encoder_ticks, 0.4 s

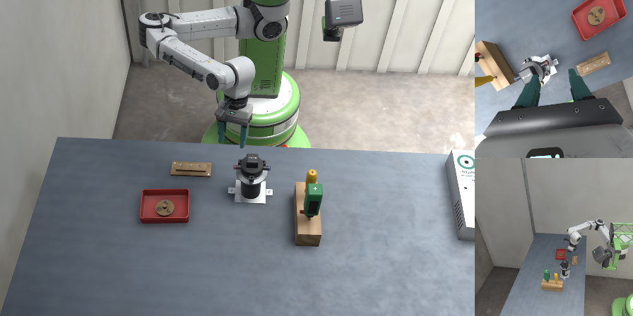R joints 73 96 -78 120 -93 87 64, 739 -93 1082, 30 -5 -95, -28 -96 -4, 56. Torso joints 414. Base. Camera 1807 -57 2344, -62 -1 -78, -4 100 2
2882,3144,1161,3409,986,3042,2776,56,414,0,0,2048

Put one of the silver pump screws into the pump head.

2978,3102,1097,3414,957,3049,2877,56,414,0,0,2048
